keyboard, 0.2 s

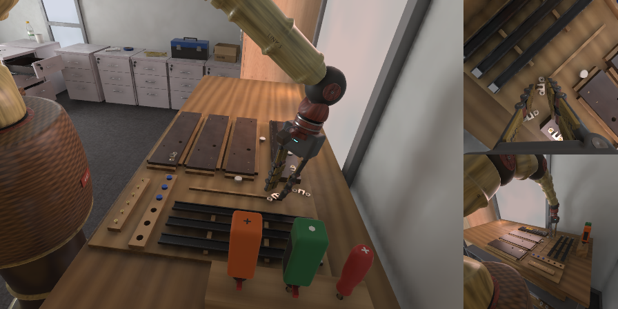R 151 430 498, -20 98 -6, -67 -10 73, 27. Base. Camera 487, 3 55 83, 100 -6 0

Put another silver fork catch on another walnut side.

> a1 f6 s1
